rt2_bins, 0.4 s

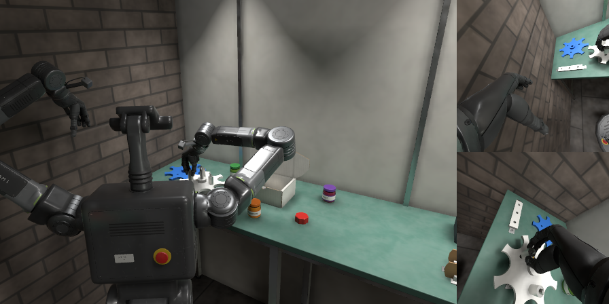R 480 -99 113, 0 0 -100, 79 61 0, 14, tips 16 32 124, 24 62 125, 7 60 125, -10 43 56, -22 41 51. L 317 256 375, 0 0 -100, -100 0 0, 96, tips 15 12 123, 21 -106 124, 4 -106 125, -13 -107 122, -28 -104 102. Base. Camera -767 -219 687, 93 -3 -36, -5 -100 -3

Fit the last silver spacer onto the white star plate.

0 129 129 127 128 128 128 255 128 128 128 128 128 128 128 128 128 128 128 128 128 128 128 128 128 128 128 128 128 0 128 128 128 128 128 128 128 128 128 128 128 128 128 128 128 128 128 128
